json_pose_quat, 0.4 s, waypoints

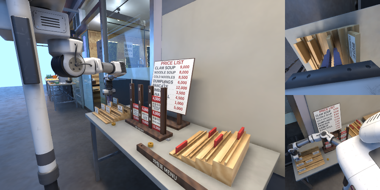R 634 507 97, 1 1 -100, 100 0 1, 9. Base. Camera 131 -670 391, 60 78 -18, 79 -61 -1
{"arm": {"position": [0.634, 0.507, 0.097], "rotation": [0.002, -0.708, -0.706, -0.007], "gripper": 0.009}, "base": [0.000, 0.000, 0.000]}

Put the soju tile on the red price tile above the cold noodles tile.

{"arm": {"position": [0.611, 0.420, 0.197], "rotation": [0.000, -0.708, -0.706, -0.005], "gripper": 0.000}}
